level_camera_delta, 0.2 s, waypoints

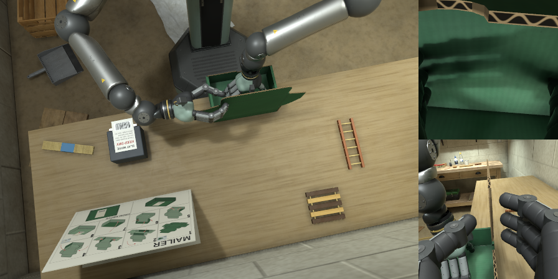R 39 898 297, 99 1 16, 16 1 -99, 25, tips 0 -22 145, 23 21 147, 0 21 147, -23 21 147. L 142 1130 395, 0 98 -20, 99 3 17, 126, tips 0 77 144, 23 -75 146, 0 -74 147, -23 -74 147. Base. Camera 2009, 0 98 20, 100 0 0

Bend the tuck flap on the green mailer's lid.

R507501501500500500500t500500500i500500500m500500500r500500500 L501510500500500499500t500496501i500503501m500500500r500500500 B500500500
